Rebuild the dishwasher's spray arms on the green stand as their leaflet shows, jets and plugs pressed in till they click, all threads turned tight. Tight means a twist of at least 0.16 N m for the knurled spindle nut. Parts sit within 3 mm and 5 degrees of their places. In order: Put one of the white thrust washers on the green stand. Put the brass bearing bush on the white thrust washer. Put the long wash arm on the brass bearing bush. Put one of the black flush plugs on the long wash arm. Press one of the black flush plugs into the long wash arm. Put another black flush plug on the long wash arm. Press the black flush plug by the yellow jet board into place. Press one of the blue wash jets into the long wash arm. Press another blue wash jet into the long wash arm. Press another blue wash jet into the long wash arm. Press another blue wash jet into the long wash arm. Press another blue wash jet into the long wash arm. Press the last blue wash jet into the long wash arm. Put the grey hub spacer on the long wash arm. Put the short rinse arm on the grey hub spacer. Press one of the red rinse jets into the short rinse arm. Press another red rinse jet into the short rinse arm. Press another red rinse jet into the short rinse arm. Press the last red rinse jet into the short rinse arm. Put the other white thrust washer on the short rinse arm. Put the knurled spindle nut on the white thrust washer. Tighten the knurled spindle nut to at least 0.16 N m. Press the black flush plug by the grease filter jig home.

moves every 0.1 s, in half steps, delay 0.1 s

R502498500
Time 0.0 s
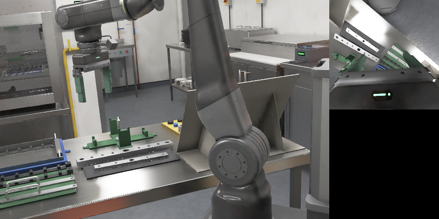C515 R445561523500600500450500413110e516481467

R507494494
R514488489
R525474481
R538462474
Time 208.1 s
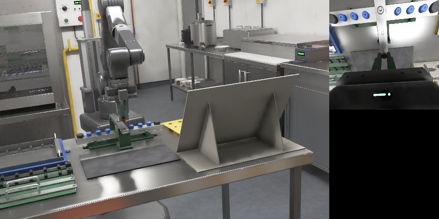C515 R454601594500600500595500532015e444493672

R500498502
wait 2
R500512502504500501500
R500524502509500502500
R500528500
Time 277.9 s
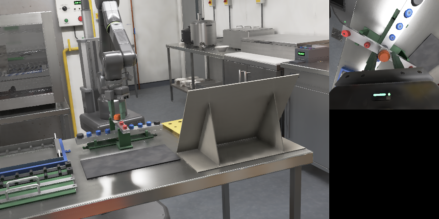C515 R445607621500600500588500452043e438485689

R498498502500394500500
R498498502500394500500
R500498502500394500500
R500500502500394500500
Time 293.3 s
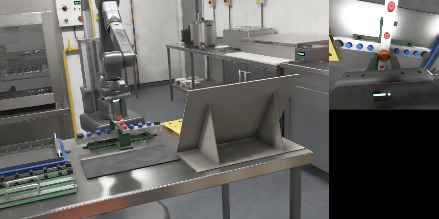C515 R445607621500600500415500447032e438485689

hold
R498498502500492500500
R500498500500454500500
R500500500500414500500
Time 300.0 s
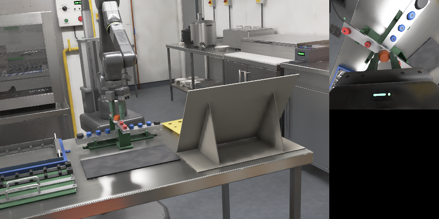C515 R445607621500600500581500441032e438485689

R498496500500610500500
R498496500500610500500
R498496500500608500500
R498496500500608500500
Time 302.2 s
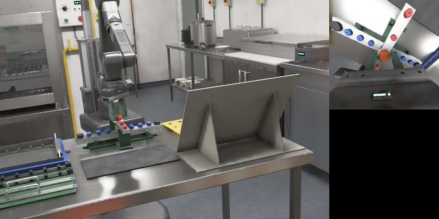C515 R445607621500600500446500416042e438485689

R498500502500394500500
R500500502500394500500
R500498502500394500500
R500498502502394500500
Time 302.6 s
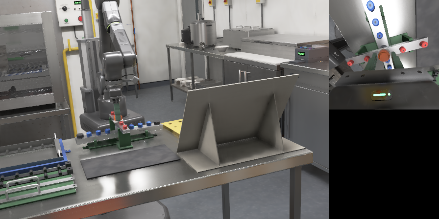C515 R445607621500600500524500403042e438485689

R500498502502394500500
R500500502500394500500
R498500502500394498500
R498498502500392500500
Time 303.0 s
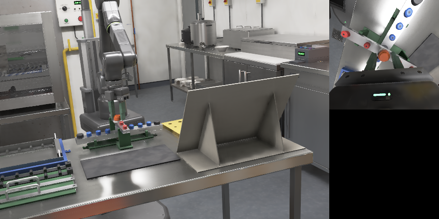C515 R445607621500600500587500451042e438485688

R500498500500392500500
R500498502500394500500
R500500502500394500500
R500500502500394500500
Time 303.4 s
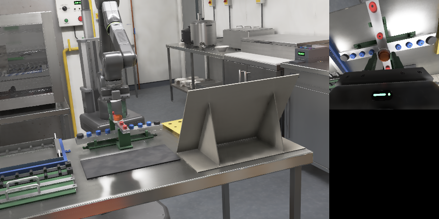C515 R445607621500600500595500531042e438485688

R500498500500394500500
R500498500500394500500
R498498502500394500500
R498500502500394500500
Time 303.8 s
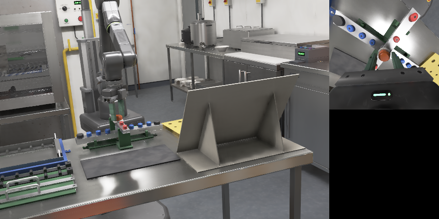C515 R445607621500600500543500590042e438485688

R500500502500394500500
R500500502500394500500
R500498502500394498500
R500498502500394498500
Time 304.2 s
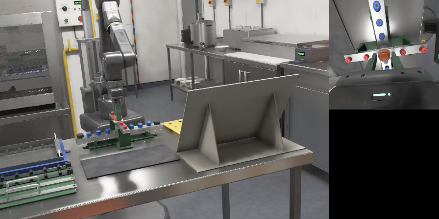C515 R445607621500600500464500593042e438485688

R498498502500394500500
R498498502500394500500
R500500500500394500500
R500500500500398500500
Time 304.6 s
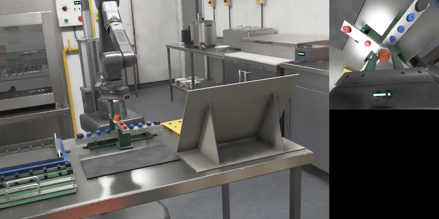C515 R445607621500600501407500538042e438485688

R500500502500424500500
R500500502500454498500
R500500502500478498500
hold
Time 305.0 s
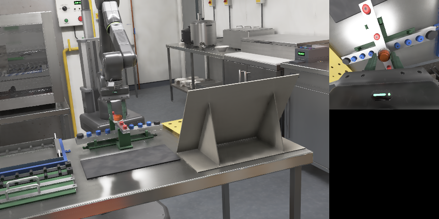C515 R445607621500600501401500488042e438485688

hold
R498498502498502500460
R498498502498500500460
R500500502500500500460
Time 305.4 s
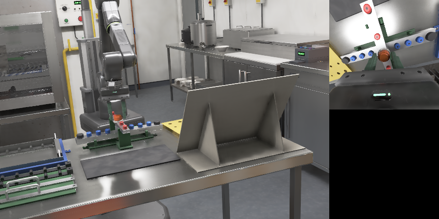C515 R445607621500600500401500488042e438485688

R500500502500500500466
hold
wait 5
R498500500500544500500
R498500500500588500500
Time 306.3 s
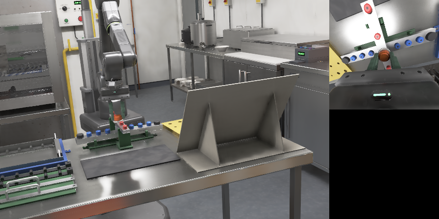C515 R445607621500600500401500487032e438485689

R498500500500602500500
R498500500500602500500
R498500500500602500500
R498500500500602500500
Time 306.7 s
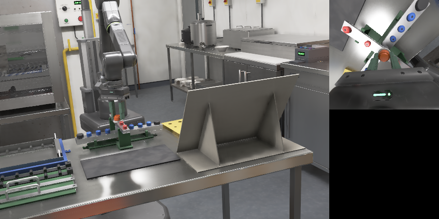C515 R445607621500600500417500556032e438485689

R498500500500602500500
R498500500500602500500
R498500500500602500500
R498500500500602500500
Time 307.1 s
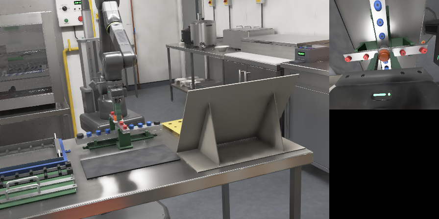C515 R445607621500600500481500598032e438485688

R498500500500602500500
R498500500500602500500
R498500500500602500500
R498500500500604500500
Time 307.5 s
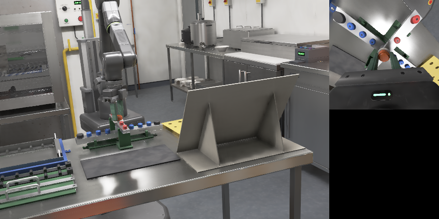C515 R445607621500600500555500583032e438485688

R498500500500604500500
R498498500500602500500
R498498500500602500500
R498498500500602500500
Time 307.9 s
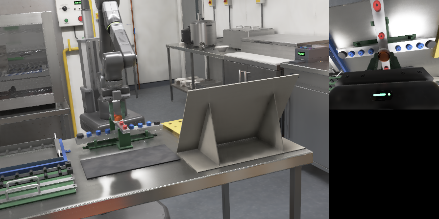C515 R445607621500600500598500519032e438485688

R498498500500602500500
R498498500500602500500
R498498500500602500500
R498498500500602500500
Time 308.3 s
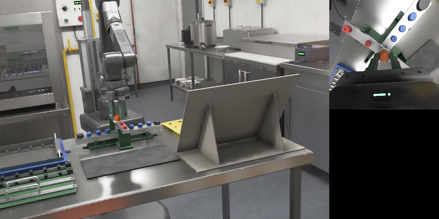C515 R445607621500600500583500445032e438485688

R498498500500604500500
R498498500500604500500
R498498500498602500500
R500498500498604502500
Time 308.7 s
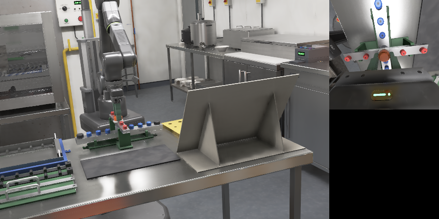C515 R445607621500600501520500402032e438485688

R500498502500606500500
R500498500500600500500
R500498500500562500500
R500498500500524500500
